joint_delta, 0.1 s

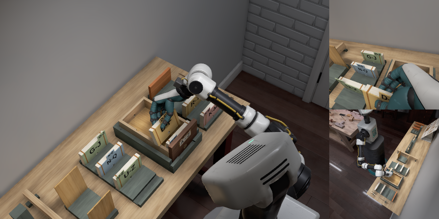R joints 18 44 105 77 -80 28, 481 -287 1037, -18 65 -74, 98 10 -16, 14, tips 16 31 124, 21 61 125, 3 59 125, -12 57 122, -28 57 109. Torso joints 416. Base. Camera -86 311 2123, 42 -47 -78, -79 -61 -6

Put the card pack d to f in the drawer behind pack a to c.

R489533484533519479486t500527490i499486494m501492497r501496498l500500500
